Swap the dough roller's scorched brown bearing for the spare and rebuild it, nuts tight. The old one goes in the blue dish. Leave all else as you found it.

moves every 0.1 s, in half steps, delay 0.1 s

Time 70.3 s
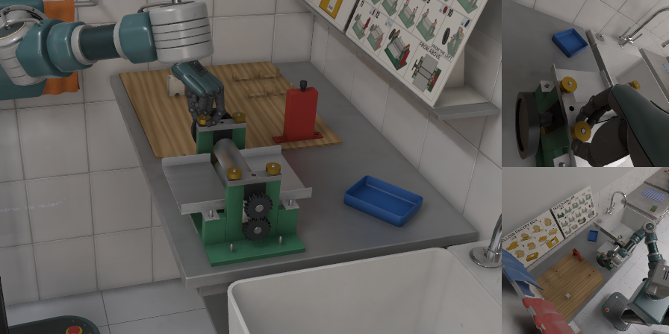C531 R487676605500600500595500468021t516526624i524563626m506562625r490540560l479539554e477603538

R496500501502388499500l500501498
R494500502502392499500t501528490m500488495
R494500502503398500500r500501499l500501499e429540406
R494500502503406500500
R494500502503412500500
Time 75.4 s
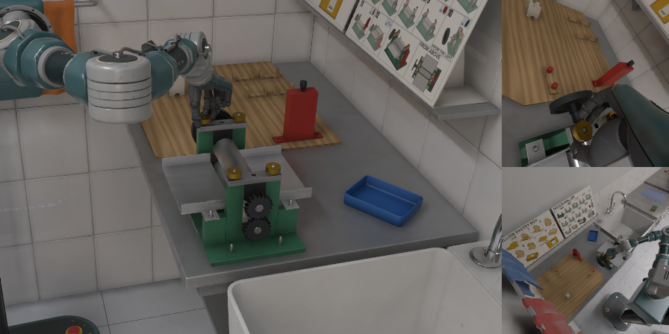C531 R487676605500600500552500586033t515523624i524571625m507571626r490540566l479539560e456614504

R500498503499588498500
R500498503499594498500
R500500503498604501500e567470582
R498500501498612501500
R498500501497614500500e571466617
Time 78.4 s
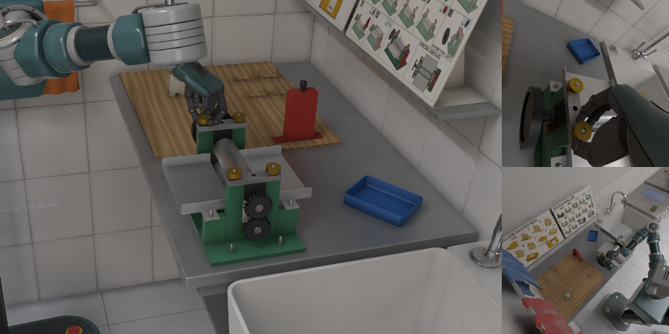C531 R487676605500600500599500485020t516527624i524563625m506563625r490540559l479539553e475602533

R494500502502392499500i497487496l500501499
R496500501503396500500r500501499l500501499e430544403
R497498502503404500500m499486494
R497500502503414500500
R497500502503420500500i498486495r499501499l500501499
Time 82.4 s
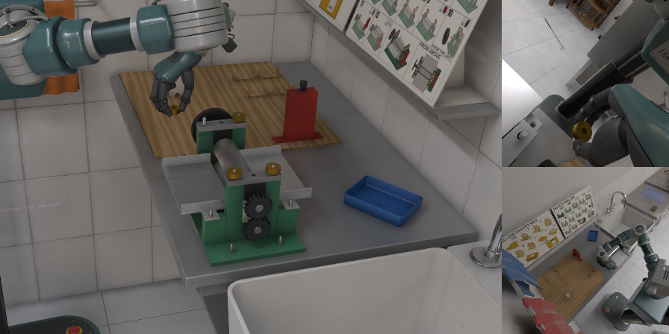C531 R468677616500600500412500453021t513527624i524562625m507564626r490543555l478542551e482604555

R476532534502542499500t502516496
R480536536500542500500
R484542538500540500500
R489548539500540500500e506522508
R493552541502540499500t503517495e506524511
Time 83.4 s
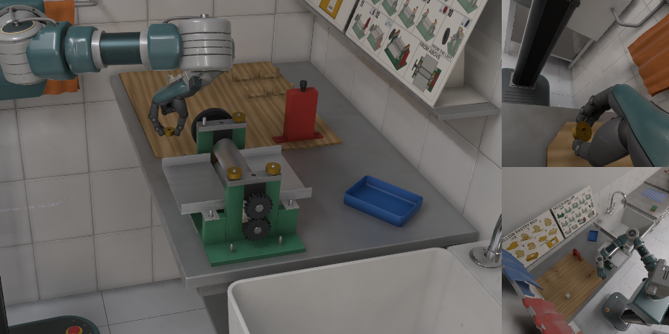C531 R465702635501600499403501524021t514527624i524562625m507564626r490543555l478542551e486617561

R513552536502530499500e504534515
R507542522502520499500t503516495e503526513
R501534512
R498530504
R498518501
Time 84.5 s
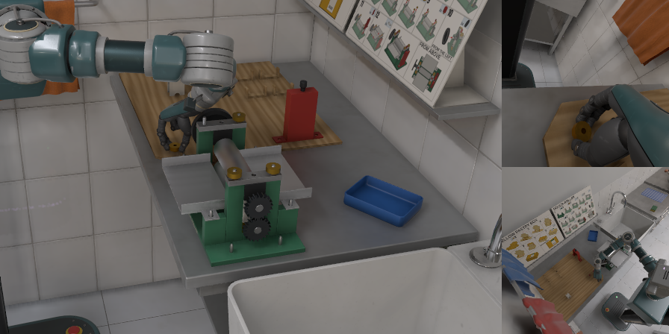C531 R468715642500600500409500542021t515526624i524562625m507563625r490543555l478542551e487627565

Rt500499500i500501500
Rt500498500i500502500m500502500
Rt500498500i500503500m500503500
Rt500495500i500508500m500508500r500499502l500499501
Rt500493500i500509500m500509500
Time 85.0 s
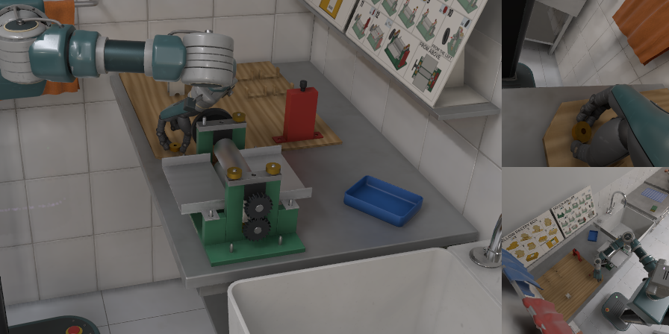C531 R468715642501600500409501542027t515524624i524565625m507566625r490543556l478542551e487627565

Rt500492500r500500505l500499504
Rm500504500r500499504l501499503
Rt500499500r500499507l501499506
Rt500503500
R498496501r500499505l500499504
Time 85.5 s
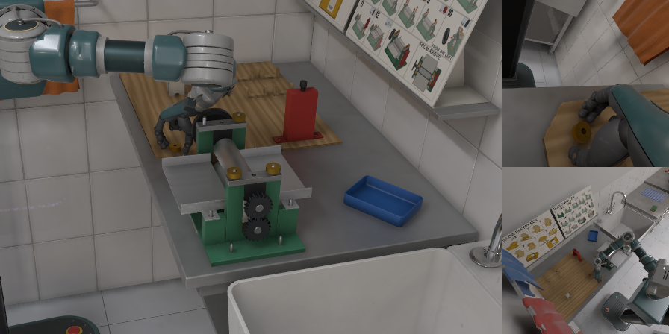C531 R468715642500600500409501542042t515516624i524573625m507574625r490541563l479540556e487627565

R498478501t500509499i499496499m500497499r500500501l500500501
R503456500500502500500t501514498i499493499m499493499r500500497l500501498
R518428496500506500500t501516497i499492499m499491498r500500497l501501497e496460475
R534410491498512501500t500496501i500503501m500502501r500500502l500500501e493450465
R551396488498520501500t499490502r500500502l500500502e490460452
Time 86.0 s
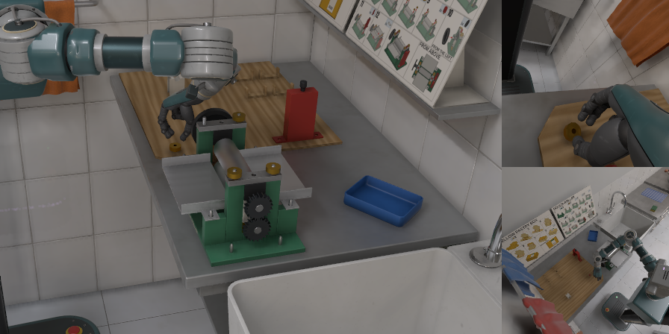C531 R471705641500600500411500545020t516532622i523566624m506567624r490540563l479540556e487622562

R563392484498528501500i501506501r500500502l500500502e487468441
R568388480500540500500r500500501l500500501e482460438
R565390480500552500500e477450437
R561406478500568500500e471448436
R559430475497584500500
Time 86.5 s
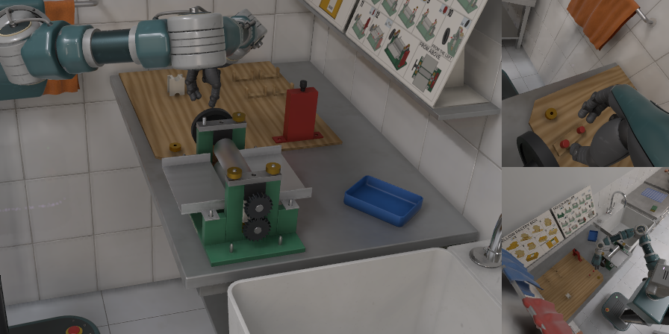C531 R487677636499600500431499573038t515521624i524573625m506574625r490540566l478540559e482610548

R552456472497594500500e464468427
R543476474499598498500
R533488477500596500500
R525492480500592500500e457422483
R516494482500578500500e458410508
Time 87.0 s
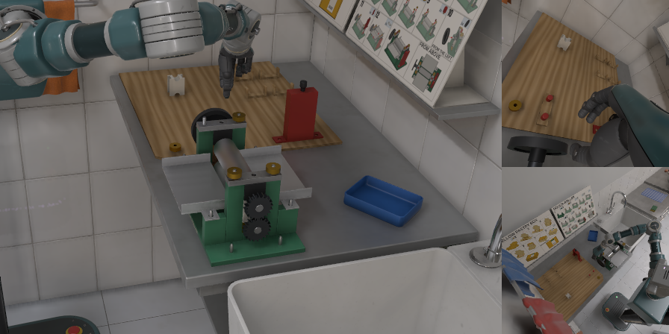C531 R499668629499600500507500600038t515520624i524573625m506574625r490540566l478540559e473599532

R512496486499564498500e461408528
R509500488497556500500e470428533
R507500487497556500500e480456523
R507498487498558501500e491486505
R507498487500562500500e504512492
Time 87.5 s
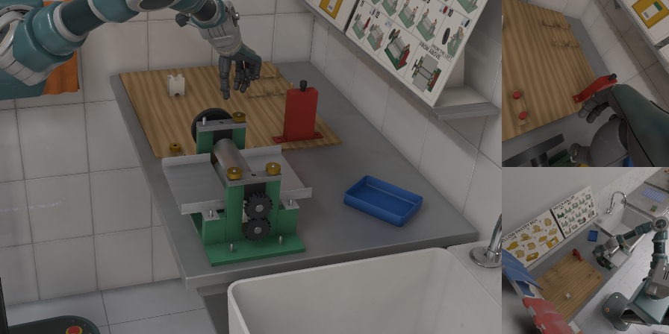C531 R503668625499600500559500581038t515520624i524573625m506574625r490540566l478540559e464580537

R507498487499564498500e517532487
R506498485499576498500e530548489
R509496483499590498500e540560502
R508498481499598498500e539544528
R504498479497600500500
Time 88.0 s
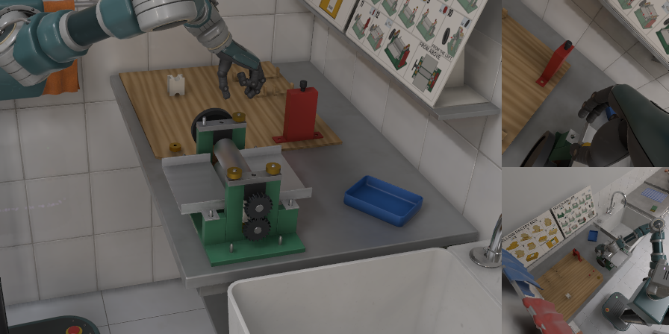C531 R506667620500600501597500526038t515520624i524573625m506574625r490540566l478540559e469588535

R501498482497600500500
R500498480497602500500e516484579
R500500480498602501500e513488576
R498502478498600501500e514496570
R497504480497600502500e515506562
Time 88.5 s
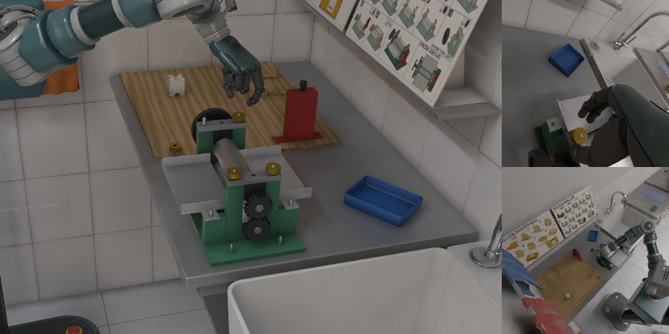C531 R507667615501600501581500441038t515520624i524573625m506574625r490540566l478540559e474587551

R494506479497598502500e515514552
R492516486498578501500e514520537
R494526492498552501500e514522527
R496536495498526501500
R497540500
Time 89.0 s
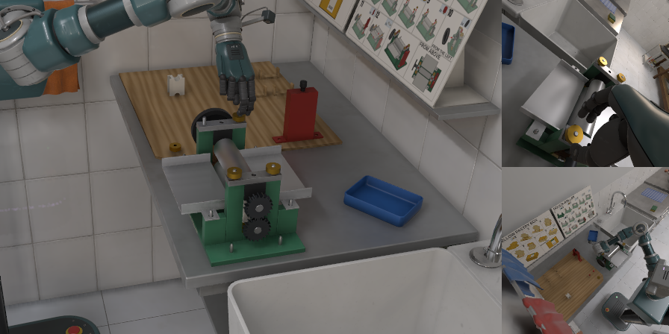C531 R506671611500600500528500404038t515520624i524573625m506574625r490540566l478540559e478590562

R496530501
hold
hold
hold
Rt500506500i500495500m500495500
hold
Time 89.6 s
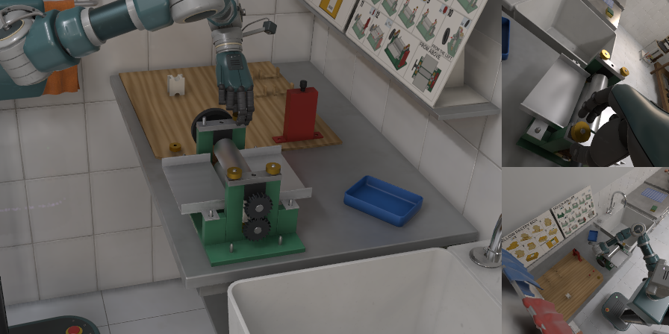C531 R506676611500600500526500404038t515520624i524573625m506574625r490540566l478540559e479594564

Ri500495500m500495500
Rt500499500i500495500m500495500
Rt500499500i500495500m500495500
Ri500495500m500495500
Ri500494500m500495500
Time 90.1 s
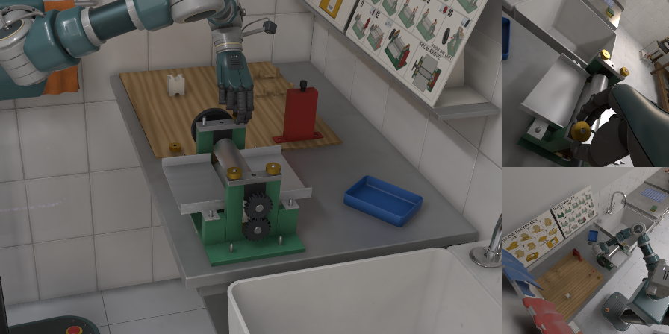C531 R506676611500600500526500404027t515524624i524565626m506566625r490540566l478540559e479594564

Ri500494500m500498500
Rt500506499i499497499m500498499
Rt501518496i498494497m500494497r500500498l501500498
Rt502527492i498489495m499489495r500500497
Rt502520494i498490496m499491496l501501497
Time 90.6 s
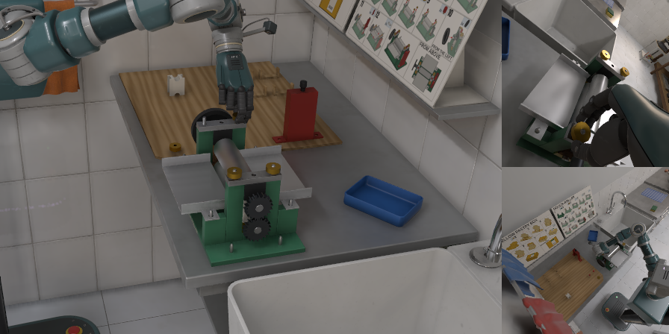C531 R506676611500600500526500404022t515526624i524562625m507563625r490540565l479540558e479594564

R497498500500488500500t502520495i498489497m499490496r500500497
R497498500500462500500r500500497l500500498
R496498501502434499500t501519495m500490496r500500497l500500498
R496500501502410499500
R497500502502394499500t500521493i499488496m500490496r500500497l500501498e491512416
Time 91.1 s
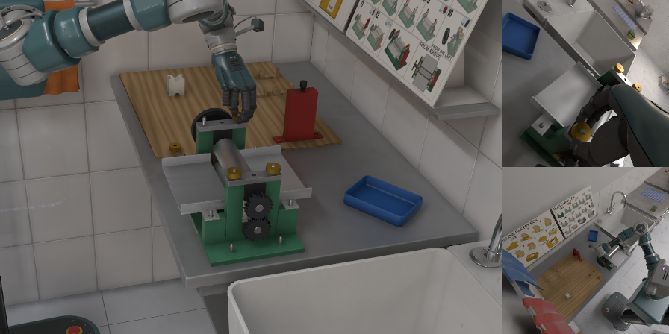C531 R506676611500600500556500417021t516526625i523562626m506563625r490540561l479540555e479593560

R497500502501388502500t500524492i498487495m500488495l500501498
R496500501501388502500t500526491i498486495m500487495r500501497l500501498e482542382
R496500501502388499500t501528490i497485495m500486494l500501498
R496500501502388499500m499486494e465562380
R496498501502390499500r499501499
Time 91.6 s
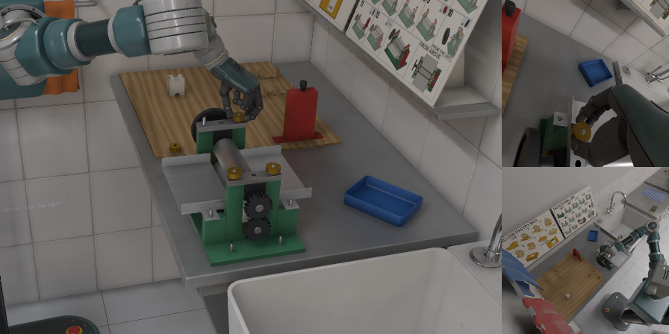C531 R506676611500600500600500500020t515527624i524562626m507563625r490541557l478542552e474599535

R497500500503396500500
R497500500503408500500
R497500500503418500500t501527490i498485494r500502499
R497500500501424502500
R500498500502426499500
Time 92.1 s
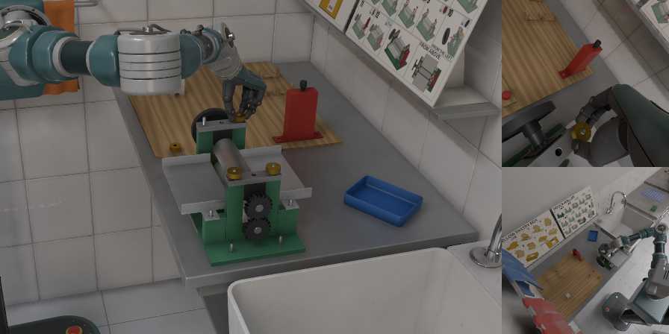C531 R506676611500600500567500574020t515527624i524562626m506563625r490543556l478542551e466608516

R500498500502428499500e501540489
R500498500503426500500e512558499
R500498500501420502500e521568511
R500498500501412502500
R500498500501404502500
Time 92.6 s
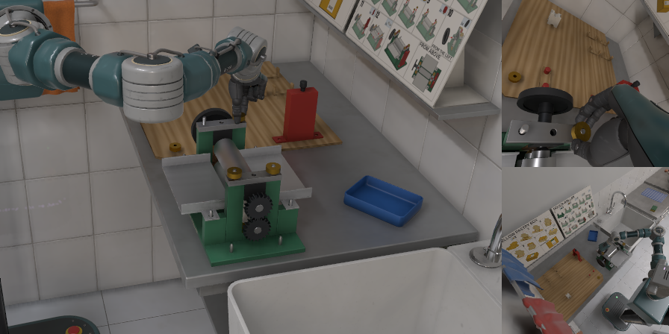C531 R506676611500600500506500600020t515527624i525562625m506563625r490543556l478542551e467619515

R500498500501394502500
R498498501501390502500
R500498503500388500500
R500498503500388500500e546500598
R500498503500386500500e540490601
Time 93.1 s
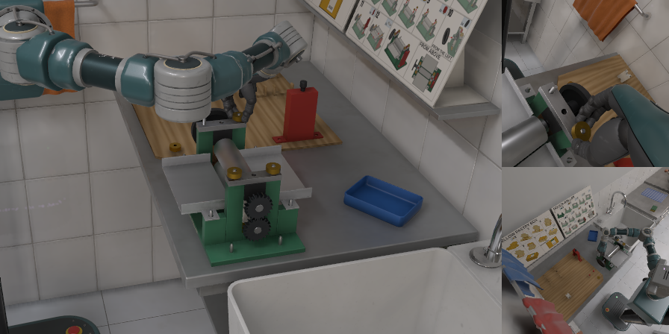C531 R506676611500600500423500564020t516527624i525562625m506563625r490543556l478542551e478625531

R500498503498386501500t500526491
R500498503498388501500e523488588
R498498501498388501500e515466582
R497498502498390501500e506434576
R498498504498422501500e500442556
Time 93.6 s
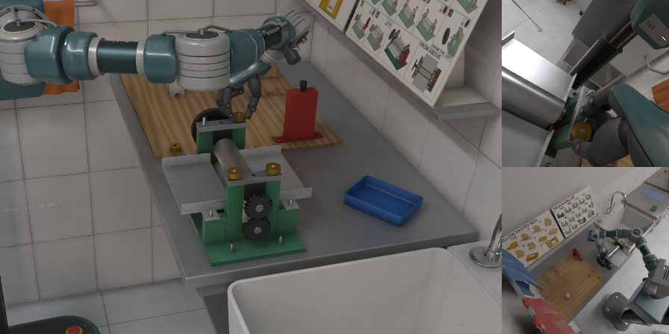C531 R506676610500600500405500470020t515527624i525562625m506563625r490543556l478542551e485621553

hold
R497498502500492500500
hold
Rt501523493i497488496m500487495
R497500502499504498500t500510498i499495499m500494498
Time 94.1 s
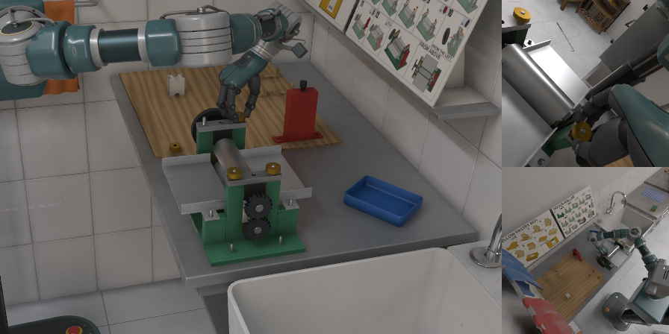C531 R506676610500600500415500447020t514527624i525562625m506563625r490543556l478542551e485614559

R497500502499508498500t500499500i500501500m499500500
R498500504500516500500m499501500
R498502504500528500500t500499500i500502500m500502500
R497502502500558500500t500498500i500502500m500502500e498506474
R497500502500590500500t500496499i500504499m500504499
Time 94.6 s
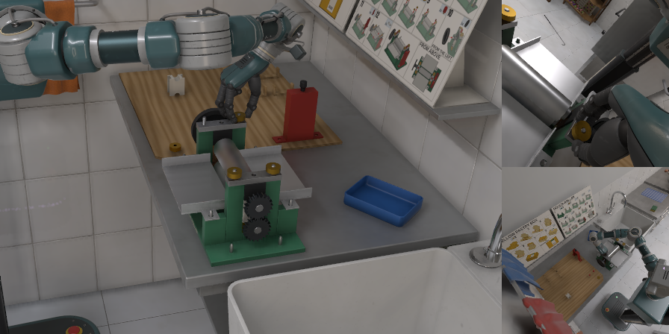C531 R506676611500600500408500461025t514525624i525565626m506566626r490543556l478542551e485615558

R497498500500610500500t501496500i499507499m500506499r500499502l500500503e488502433
R497498500500614500500t501498500i499506499m500504499r500498506l501498505
R496496501500614500500i499503500r500498504l501498506
R496498501500614500500t500501500r500498506l500499503e465498406
R497498502500614500500r500499505l500500502
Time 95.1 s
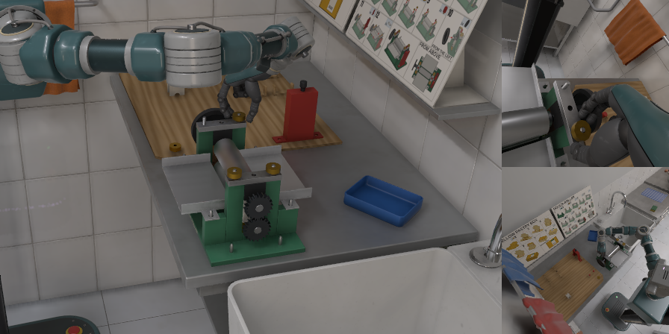C531 R506676611500600499415500553035t515522624i524572625m506571625r490541561l479540556e481615541

R497498502500614500500l500500502e453484413
R496498501502610499500
R497498500502606499500r500500501
R497500502502594499500l500499501e460470455
R497500502500580500500
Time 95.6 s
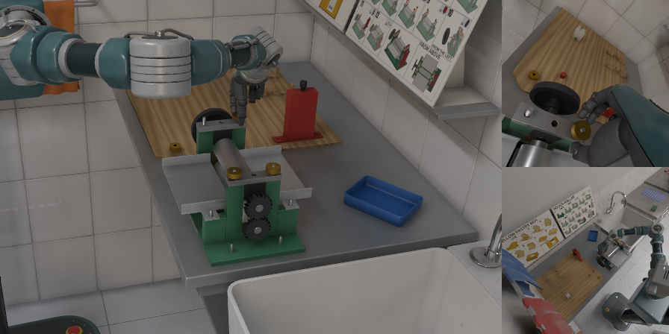C531 R506676610499600500497500600034t515522624i524571625m506571625r490540566l478540559e470611520

R497498502499570498500e476442496
R496498501499566498500l501500500
R496498501500564500500e487456510
R496500501500562500500e497490502
R498500501498560501500e506516498
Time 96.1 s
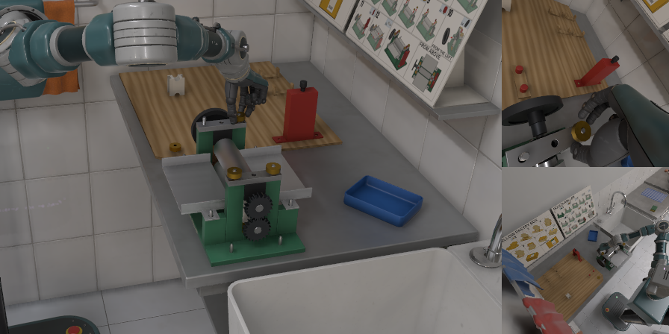C531 R506676611499600500554500584034t515522624i524571625m506571625r490540566l479539559e464598519

R498500501497566500500e515534496
R498500501499582498500e527546512
R498498501499596498500e536534530
R500498503499606498500
R498498504497612500500
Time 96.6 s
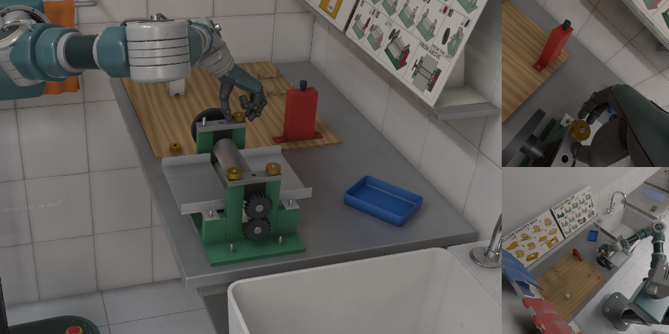C531 R506676610499600501596500529034t515522624i524571625m506571625r490540566l479539559e469605522

R498498504497614500500e547478606
R496500501497614500500
R496500501497616500500e531482608
R494500499497616500500e523488601
R496498501497616500500
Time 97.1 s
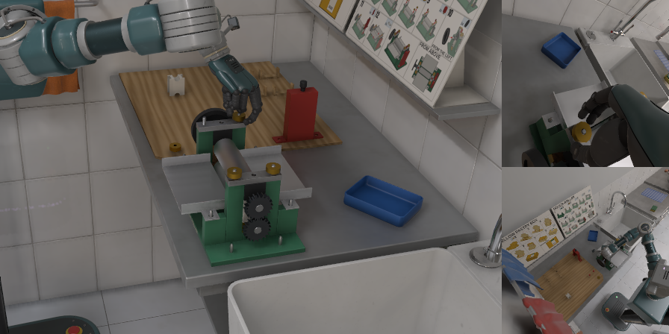C531 R506676611501600501576500435034t515522624i524571625m506571625r490540566l479539559e480602546

R496498501497604502500e513504569
R496500501498564504500
R496498501498524501500
hold
R496498501500500500500
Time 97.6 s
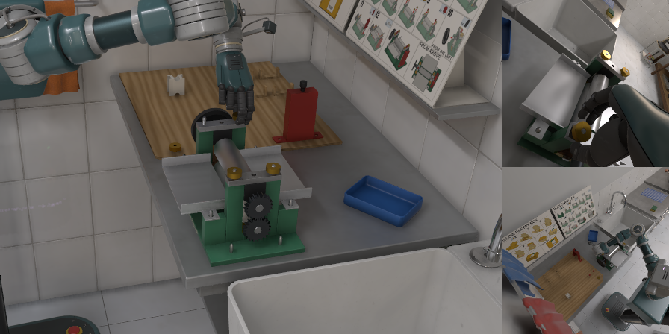C531 R506676611500600500527500404034t515522624i524571625m506571625r490540566l479539559e482601560

Rt500502500i500498500m501498500
Rt500504500i500496500m501496500
hold
Rt500504500i500496500m500496500
Rt500503500i500496500m500496500
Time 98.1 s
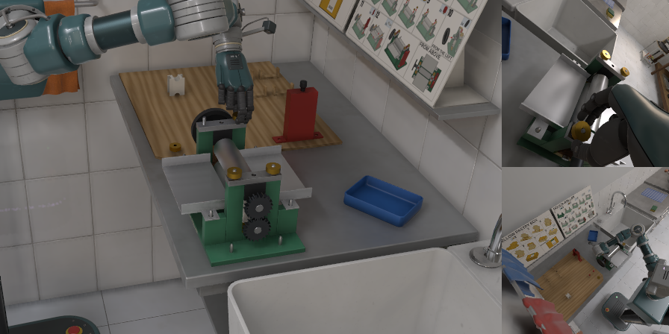C531 R506676611500600500527500404027t515526624i524568625m507568625r490540566l479539559e482601560

Rt500498500i500496500m500496500
Rt500498500i500499500m500501500
Rt501511497i499497499m499496498r500500499l500500499
Rt502522494i499492497m499491496r500500497l500500497
Rt502525493i498490497m499489496
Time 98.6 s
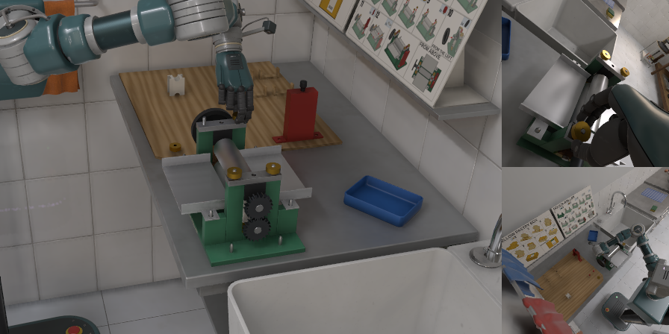C531 R506676611500600500527500404023t515527624i524565625m506565625r490540565l479539559e482601560

R497500500500494500500t501518495i499491498m500492497r500500497
R497500500500472500500m500491497r500500497l501501498
R497500500500444500500t501518495l501501498e492488471
R497500500502416499500t501519494i498491497r500500497l501501498
R497500500502398499500t501521493m500490496r500500497l500500498e482488431
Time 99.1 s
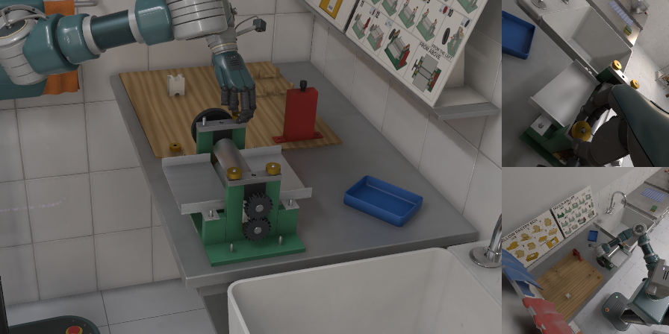C531 R506676611500600500552500414021t516528624i524564625m506565625r490540561l479540555e481600558

R497500500500390500500t501524492i498489496m500489496l500500498
R497500500500388500500t501526490i498488496m500488495r500501498l500500498e471504404
R497500500501388502500r500501498l500501498
R497500500503388500500e458524391
R497500500503390500500
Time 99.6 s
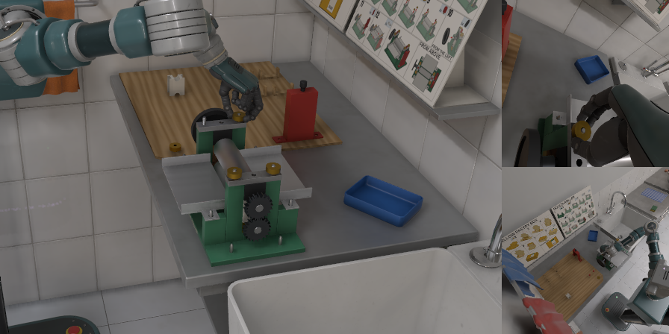C531 R506676611499600500600501494020t516529624i523564625m506564624r490541557l479541552e475600536

R498500501502394499500t500525491r499501499
R498500501502404499500e462526435
R497500500503416500500
R497500500503422500500t499525491r500502499
R498500501503426500500
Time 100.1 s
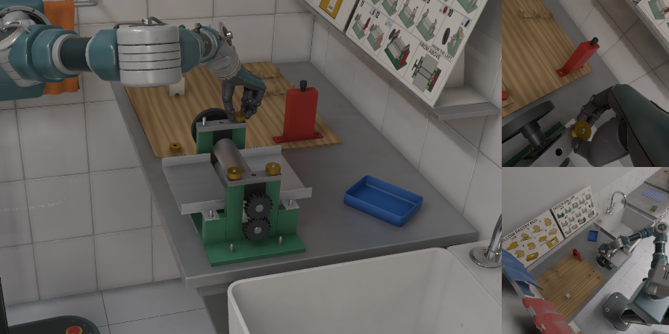C531 R506676610500600500570500571020t516529624i523564625m506565624r490542556l478541551e466606517

R498500501503428500500e503546488
R500498503501428502500e512566493
R498500501501422502500e519568505
R498500501501414502500
R498500501501406502500
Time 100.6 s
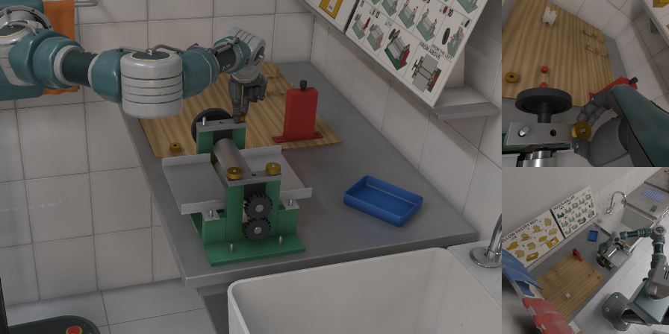C531 R506676610500600500510500599020t516529624i523564625m506565624r490543556l478541551e467617515

R497500502500398500500
R497498502501390502500
R497498502501388502500e552508589
R497498502501388502500
R497498502500388500500
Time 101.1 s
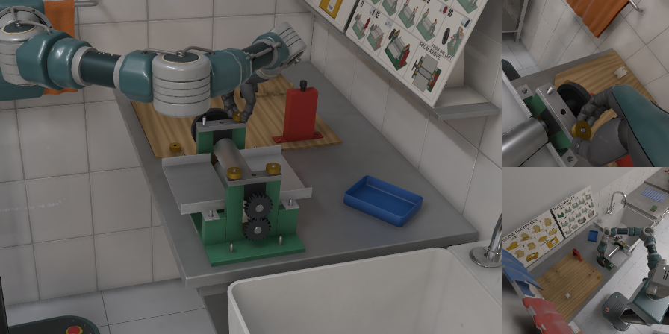C531 R506676611500600500427500568020t516529624i523564625m506565625r490543556l478541551e477623530

R497500502498386501500t498525491i499488496e536500601
R497500502498386501500
R497498502497388500500e518476585
R496498501497388500500e510452578
R496498501497410500500
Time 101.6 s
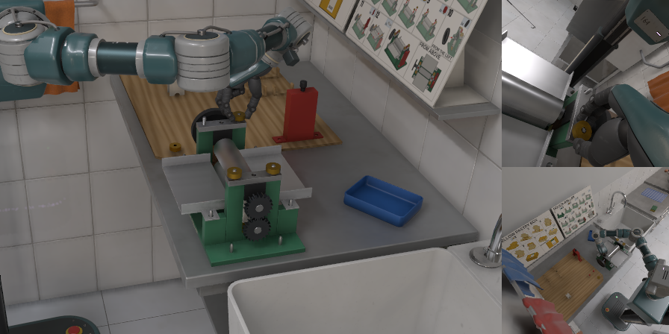C531 R506676611500600501403501476020t513529624i524564625m506565625r490543556l478541551e485621552

R494498502498452501500e503482533
Rt502525491
hold
hold
R494500502497504500500t501513497i499495499m500493498
